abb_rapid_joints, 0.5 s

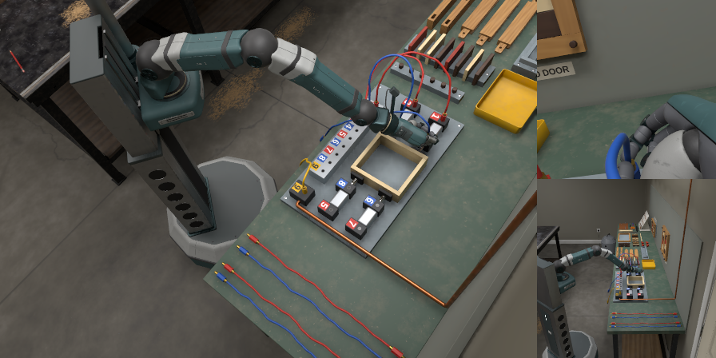R joints 27 70 66 -16 64, 792 -332 907, 74 23 -63, 30 -95 1, 0, tips 18 37 104, 20 54 106, 6 44 68. Torso joints 695. Base. Camera 326 -1014 2100, -3 50 -87, 96 -22 -16
MoveAbsJ [27.0,70.4,66.2,-16.5,63.5], vmax, fine, tool0;
g_MoveTo 0.0;
Set_thumb [18.1,37.4,103.6];
Set_index [19.6,54.0,106.2];
Set_middle [6.4,43.7,68.5];
Set_torso [694.7];
Set_base [0.0,0.0,0.0];

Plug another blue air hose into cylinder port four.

MoveAbsJ [26.9,72.6,64.6,-16.4,63.6], vmax, fine, tool0;
Set_thumb [20.0,52.2,97.2];
Set_index [22.4,38.9,97.7];
Set_middle [6.4,43.7,65.0];
Set_torso [693.7];
